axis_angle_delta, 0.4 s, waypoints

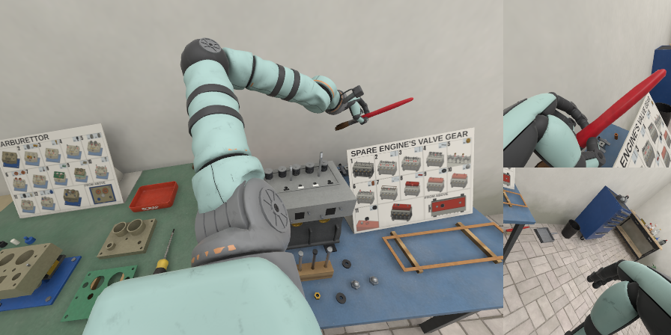R 456 -326 1073, 0 0 -100, 98 21 0, 81, tips 13 -10 103, 18 89 104, 3 90 105. L 483 553 1057, 58 -36 -74, -62 -78 -11, 4, tips 16 -27 90, 16 -49 90, 5 -38 52. Base. Head 80 39. Camera 82 85 1364, 5 77 -64, 97 -18 -14

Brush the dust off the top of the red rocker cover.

right position: 0.0 0.0 0.0; rotation: 0.90 -0.44 -0.05 0.1; thumb: 0.0 0.0 0.0; index: 0.0 0.0 0.0; middle: 0.0 0.0 0.0
left position: 0.0 -0.2 0.2; rotation: 0.96 0.27 0.11 0.2; gripper: 0.0; thumb: 0.2 -1.9 -1.2; index: 0.2 1.6 -1.1; middle: 0.0 0.0 0.0
base: 0.0 0.0 0.0
